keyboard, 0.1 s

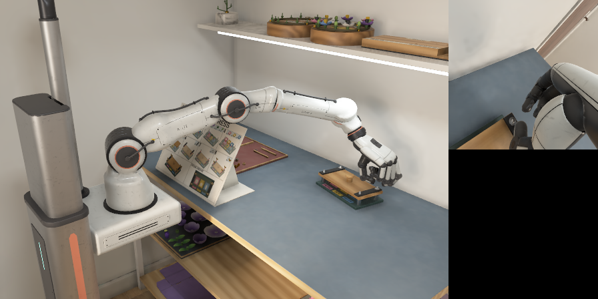R 537 727 1404, 3 100 -2, 83 -3 -56, 8, tips 25 45 155, 25 88 157, 9 62 105, -14 58 93, -30 55 85. Base. Camera 799, 0 38 92, 100 1 0

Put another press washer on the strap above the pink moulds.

> x1
